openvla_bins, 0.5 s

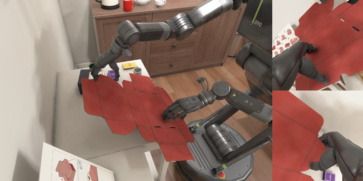R -124 -50 804, 3 73 68, -99 12 -9, 68, tips 15 7 125, 21 93 125, 4 88 126, -12 88 122, -28 89 109. L 172 115 836, -45 73 51, 85 18 50, 96, tips 15 9 124, 21 -103 125, 5 -105 125, -12 -104 122, -28 -101 104. Base. Camera 1444, 0 -73 -68

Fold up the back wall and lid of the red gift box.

141 122 131 127 115 121 159 128 125 128 128 122 128 128 125 128 128 126 128 128 126 128 127 129 128 143 162 90 255 128 128 128 128 128 128 128 130 128 128 128 128 128 128 128 128 128 128
